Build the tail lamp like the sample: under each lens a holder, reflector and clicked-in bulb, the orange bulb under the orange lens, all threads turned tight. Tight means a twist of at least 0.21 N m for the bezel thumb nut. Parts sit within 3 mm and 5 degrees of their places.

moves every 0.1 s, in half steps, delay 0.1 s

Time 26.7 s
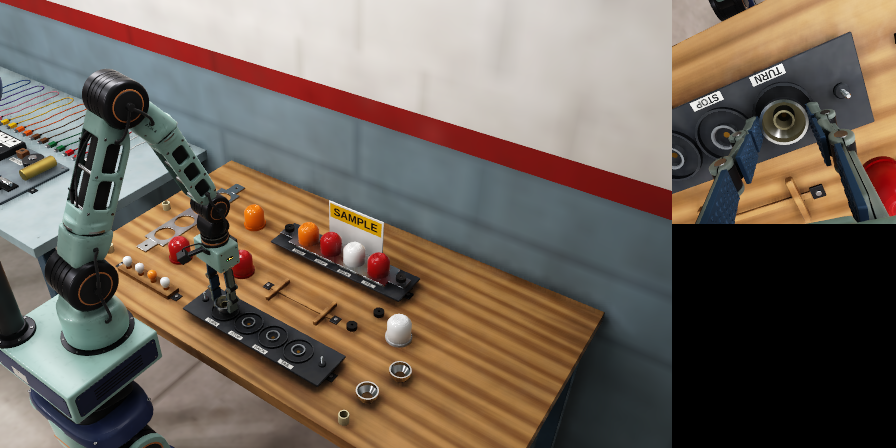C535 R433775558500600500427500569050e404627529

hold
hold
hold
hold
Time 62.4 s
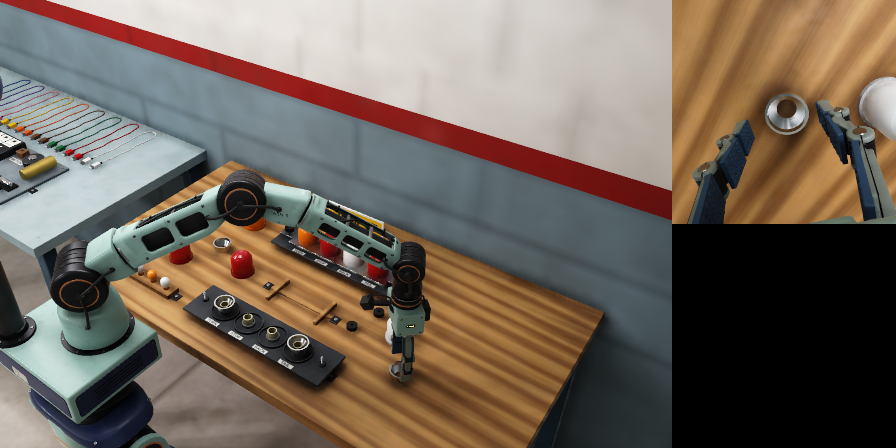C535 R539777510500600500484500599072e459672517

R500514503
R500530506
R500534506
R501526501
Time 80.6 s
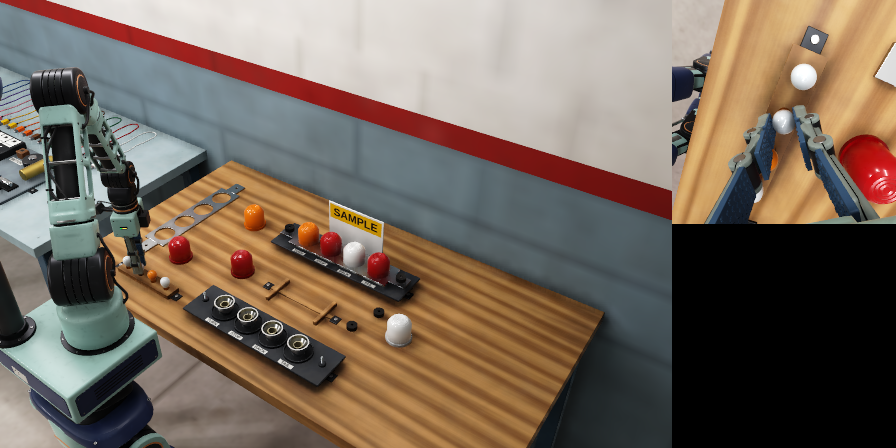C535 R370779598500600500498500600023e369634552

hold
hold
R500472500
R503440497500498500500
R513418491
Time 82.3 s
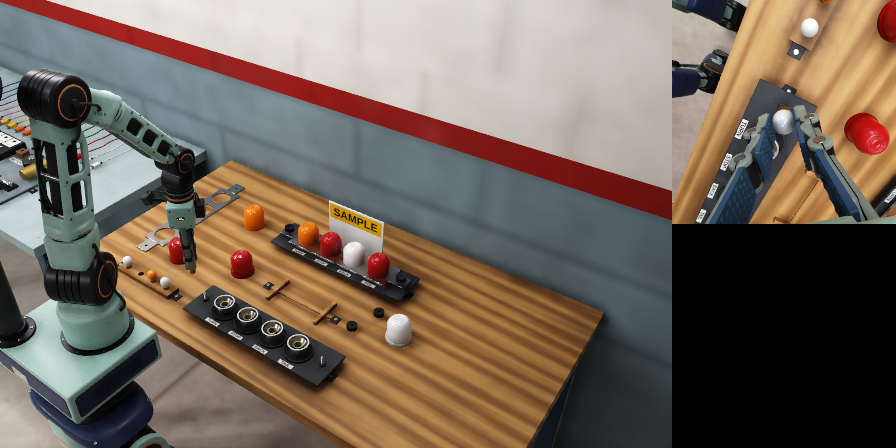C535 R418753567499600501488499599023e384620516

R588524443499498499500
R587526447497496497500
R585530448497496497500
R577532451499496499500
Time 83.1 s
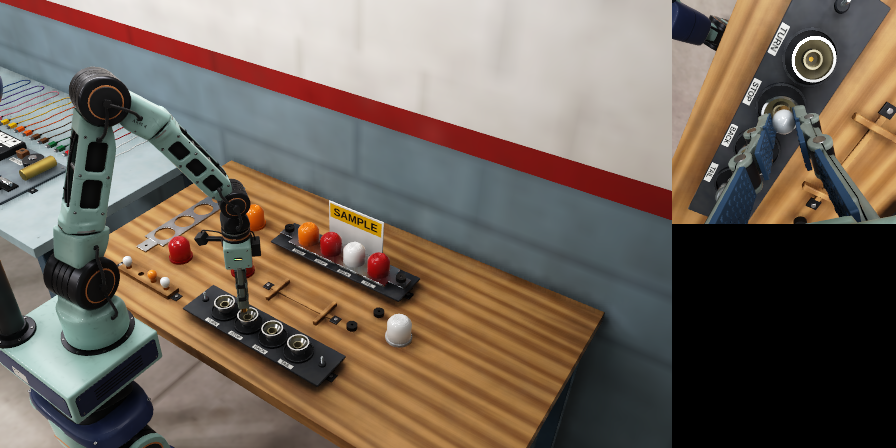C535 R448764547499600500485500599023e398624527

hold
hold
hold
R499506501
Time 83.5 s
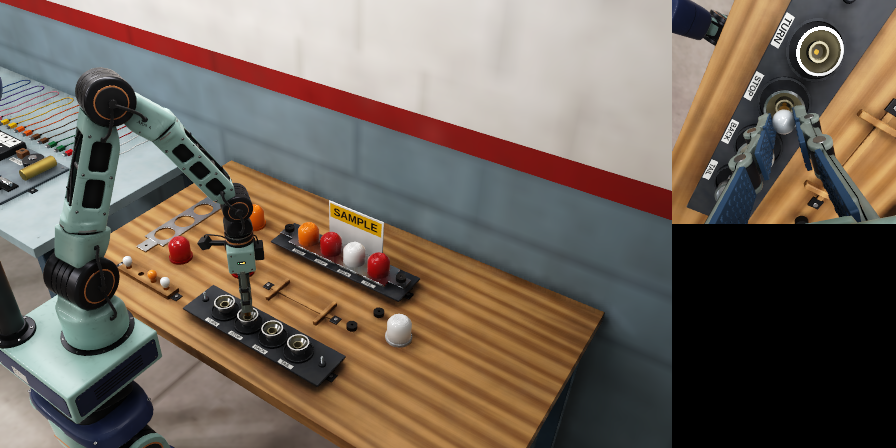C535 R449766547500600500484500599023e400625528

R499512501
R500518500
R500520500
R500520500
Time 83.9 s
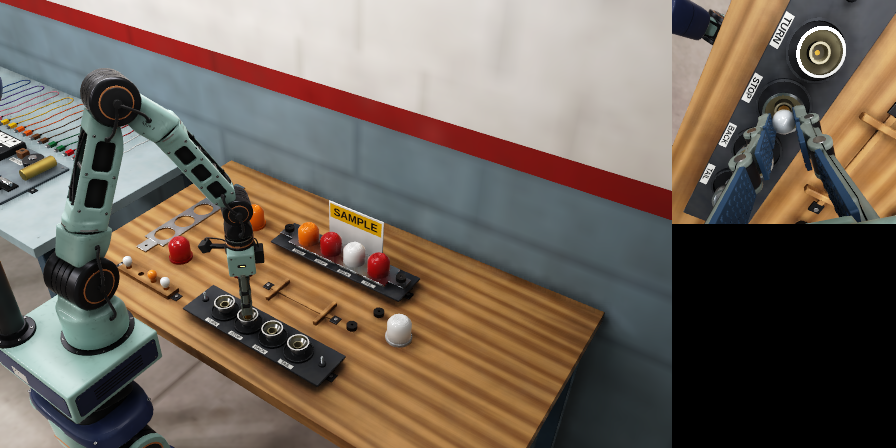C535 R449769547500600500484500599023e402626530

R500518500
R500514500
R500512500
R500518500
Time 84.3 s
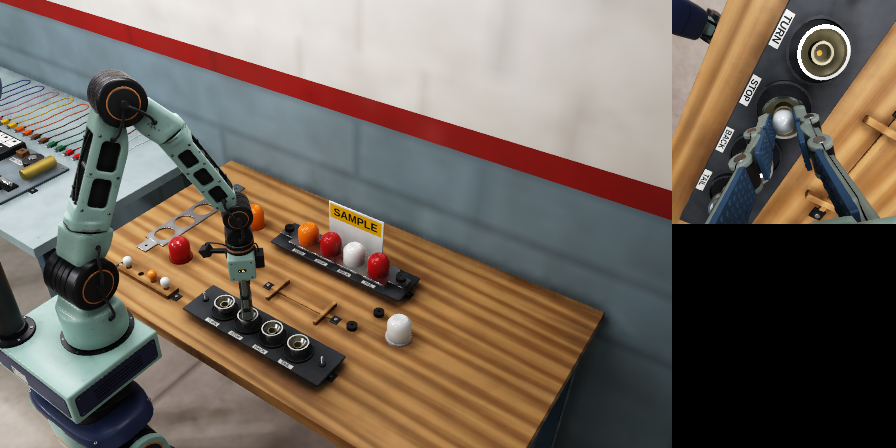C535 R449771547500600500484500599023e404628532

R500522500500500500500
hold
R499520501
hold
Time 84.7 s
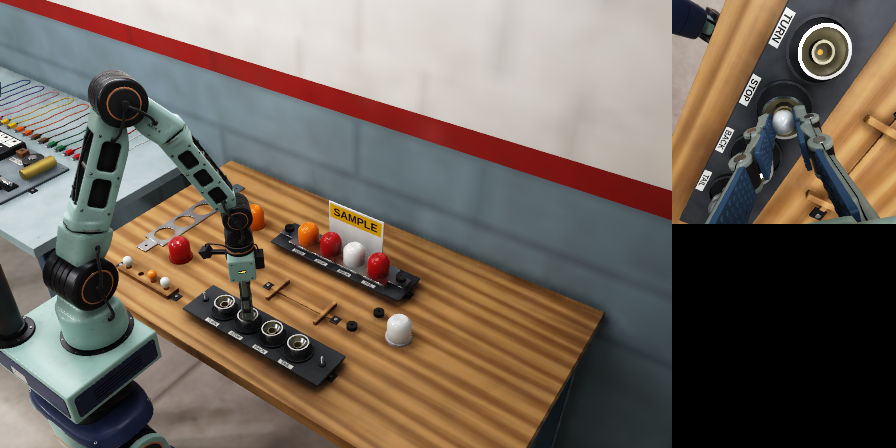C535 R449772547500600500484500599023e404628532

hold
R499510501
R499504501500500500513
hold
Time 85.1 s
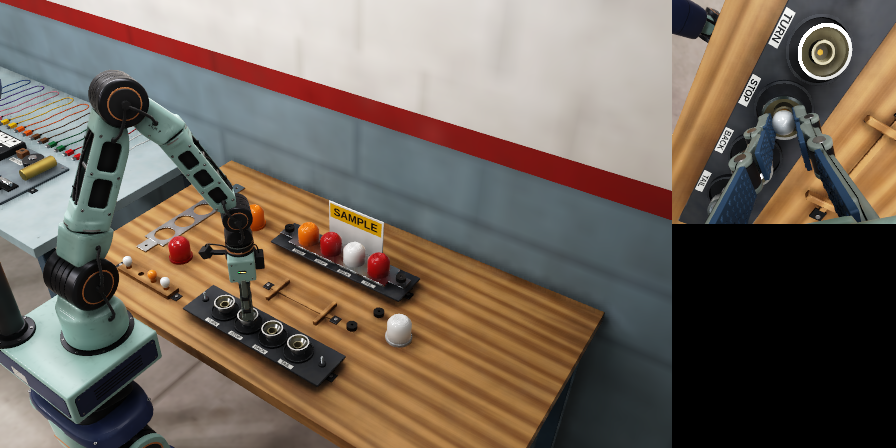C535 R449772547500600500484500599023e404628532

R500502500
hold
R499498499
R497474500
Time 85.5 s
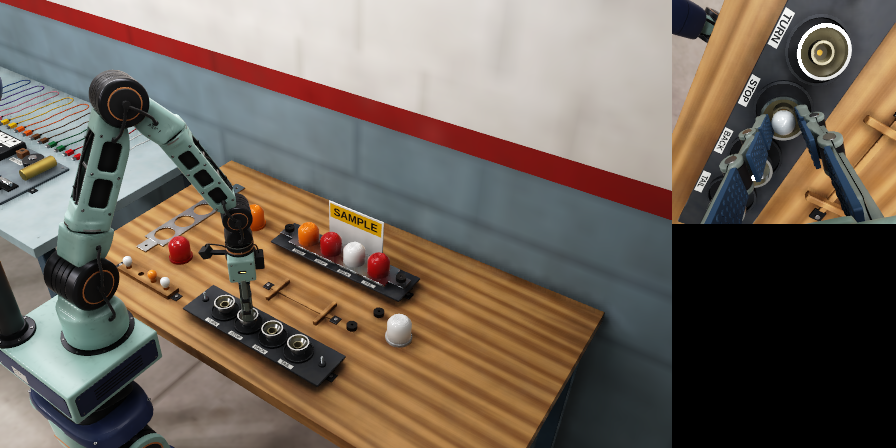C535 R449772547500600500484500599035e404628532

R493450507500502500508
R466448522500504500500
R437460540500508500500
R419476550500508500500
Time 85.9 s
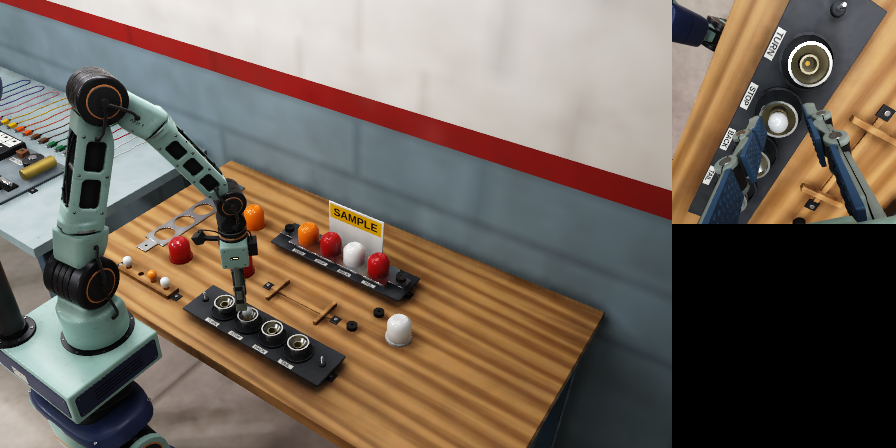C535 R444763550500600500486500599044e397624527

R413486556500508500500
R410496556500510503500
R412500557500510503500
R413504556501510501500
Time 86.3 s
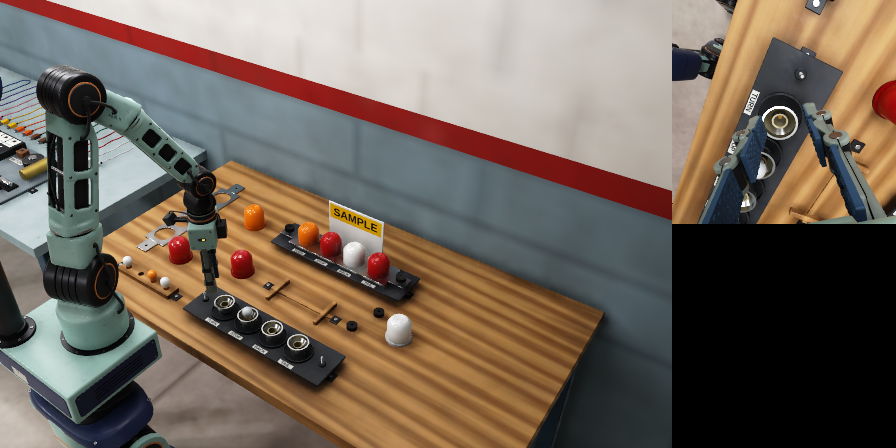C535 R422760564500600499494501600044e386622523

R412506554501510501500
R413510553501510501500
R415512554501508501500
R413514556501508501500e468510536
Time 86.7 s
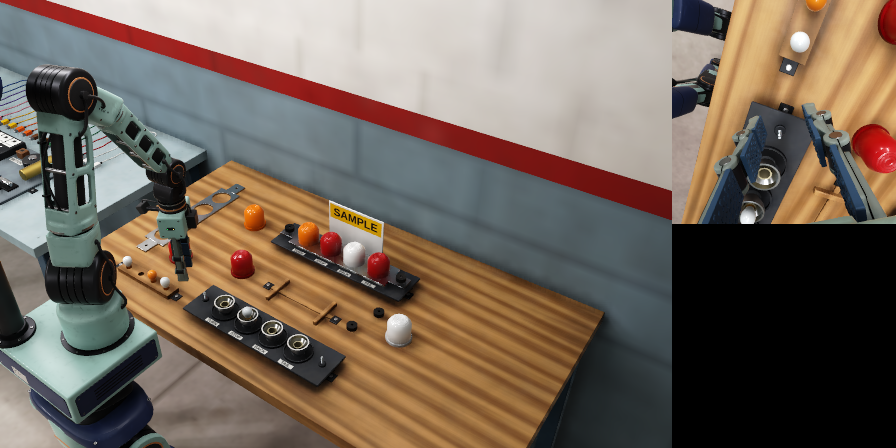C535 R405762574501600500501500600044e382622526

R415516554501510501500
R420520552501510501500
R429522547501508501500
R446526535501506501500
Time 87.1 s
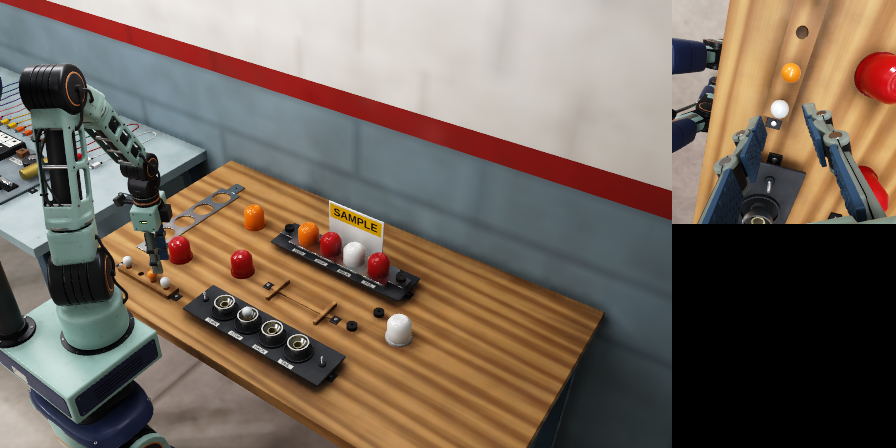C535 R387766586501600500508500600044e375625535

R462526523501504501500
R481516512
hold
hold
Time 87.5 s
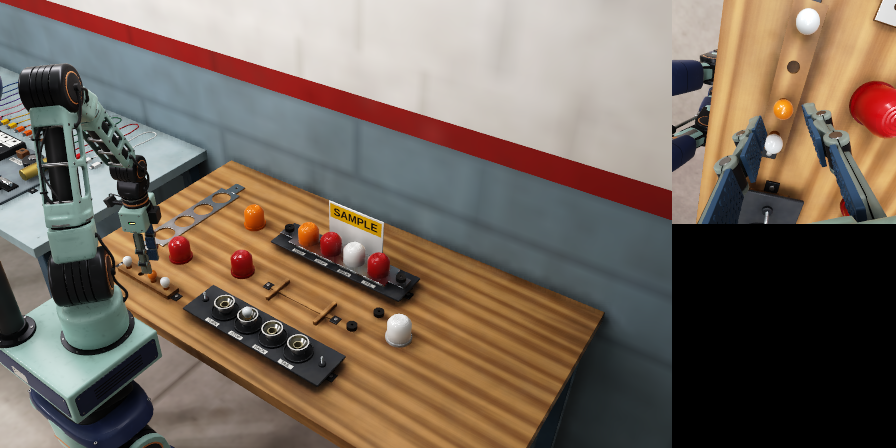C535 R380770590500600500510500600044e370628541

hold
R500520500
R497538500
R497542500
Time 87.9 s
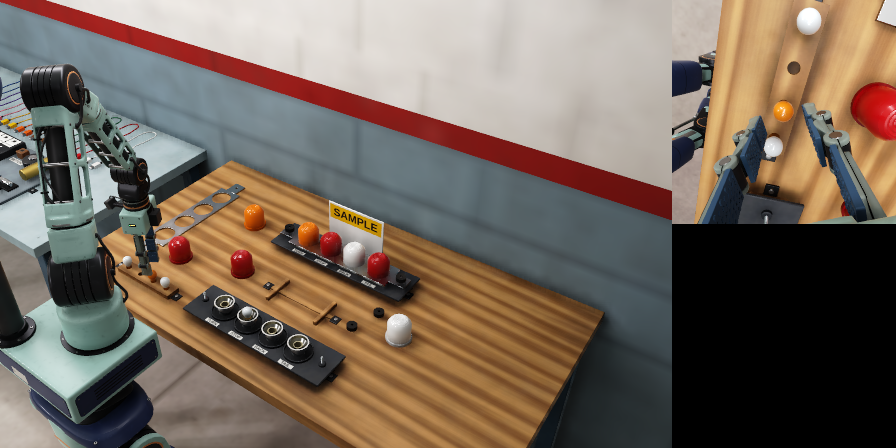C535 R380774590500600500510500600044e370630545

R499532499
R500518497
R501506501
R500502500
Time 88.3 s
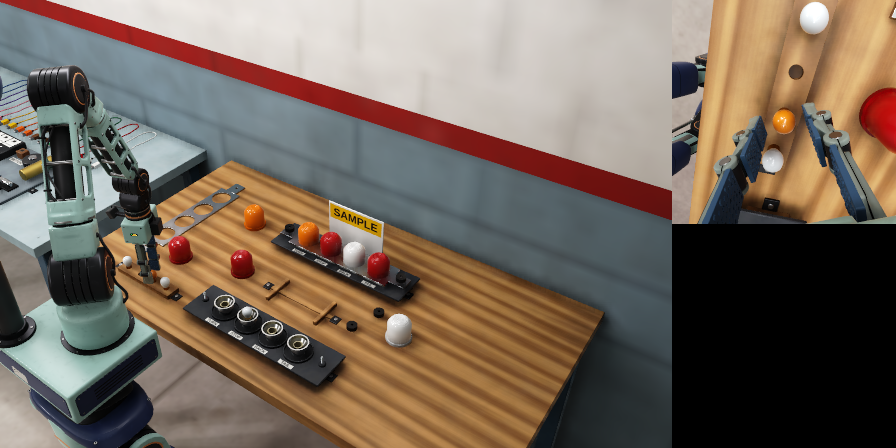C535 R380779590500600500510500600044e370632549

hold
hold
R500500500500502500474
hold
hold
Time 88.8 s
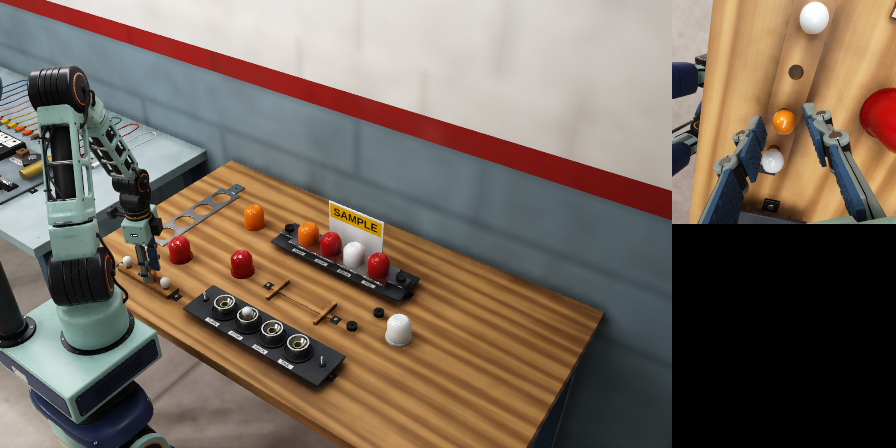C535 R380779590500600500510500599041e370632549

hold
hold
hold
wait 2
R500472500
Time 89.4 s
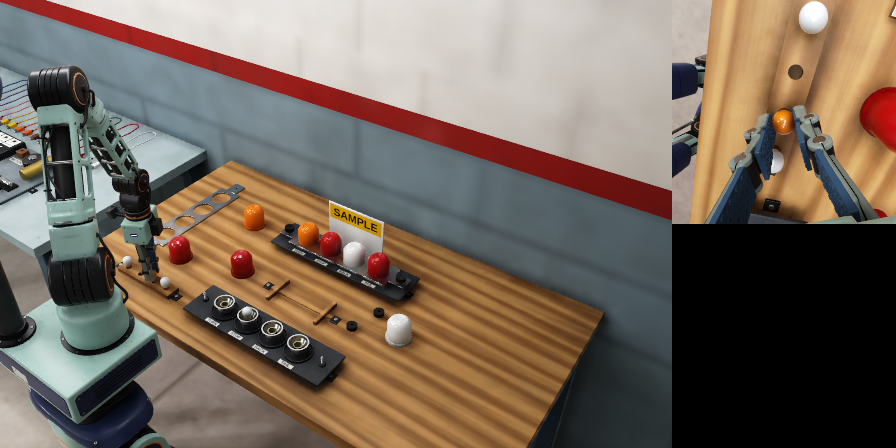C535 R380779590500600500511500599023e370632549

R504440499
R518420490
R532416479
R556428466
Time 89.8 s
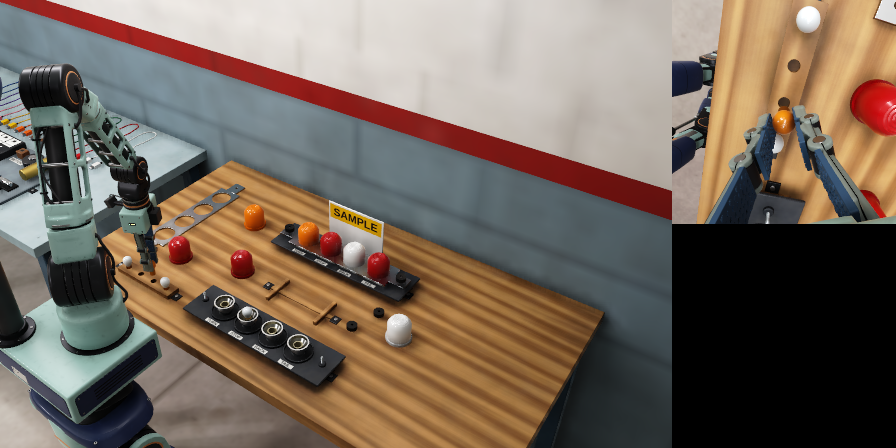C535 R381768589500600501511499599023e371627539

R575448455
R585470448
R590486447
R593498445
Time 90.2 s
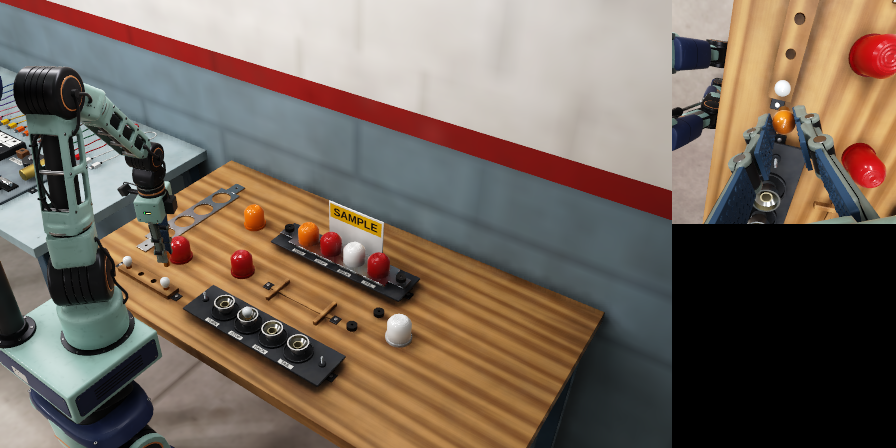C535 R396756580499600501511499599023e378621523

R593508445
R590518447
R588524449
R581528452
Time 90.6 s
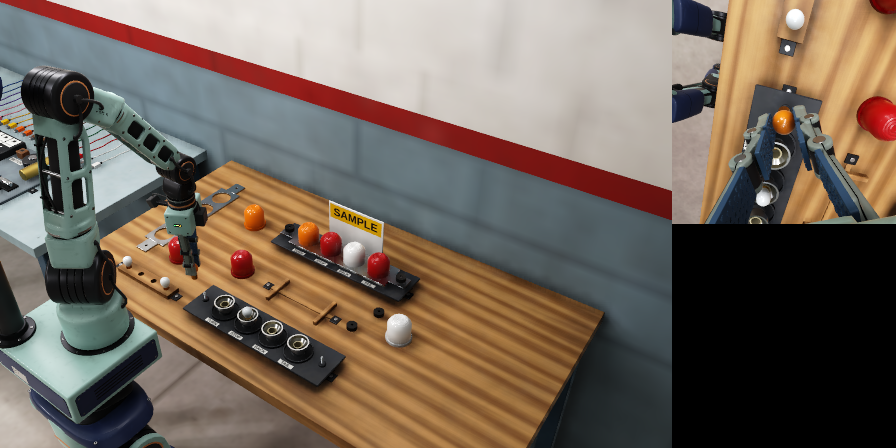C535 R416757568499600501511499599023e383621521

R568530459
R549530470
R531526481
R515516492
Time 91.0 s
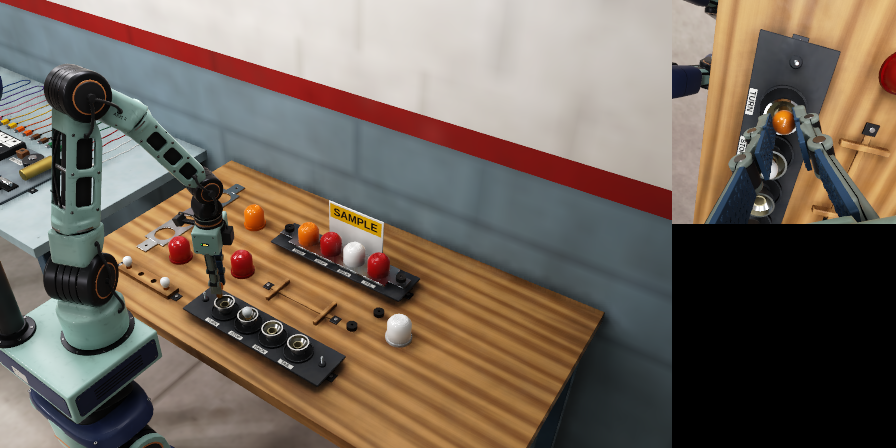C535 R432764558499600500511500599023e390624529

hold
hold
hold
R500506500
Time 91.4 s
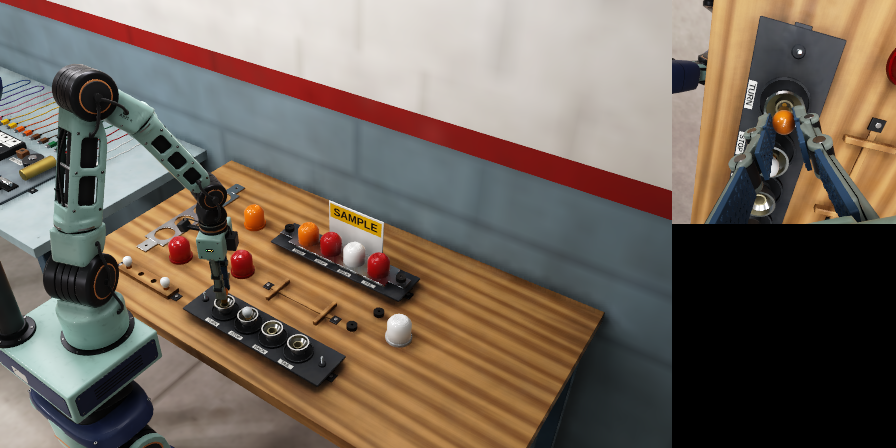C535 R433766558500600500511500599023e391624530

R499512501
R499518501
R500522500
R501522499
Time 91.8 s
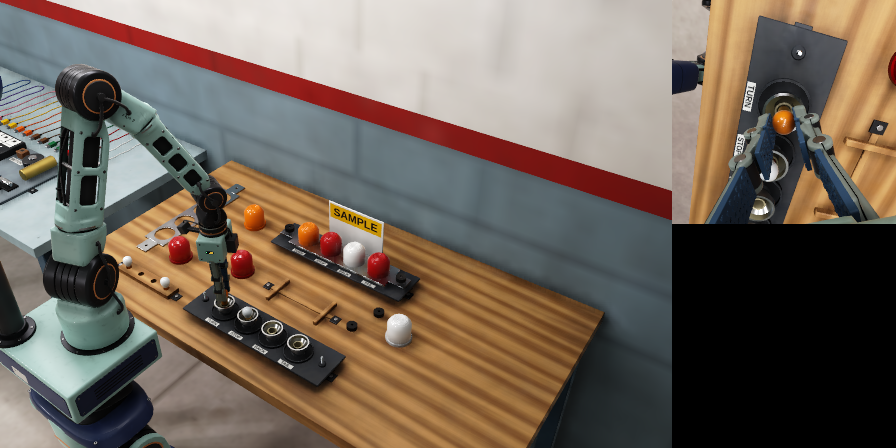C535 R433768558500600500511500599023e392625532

R500518500
R500514500
R500514500
R500518500
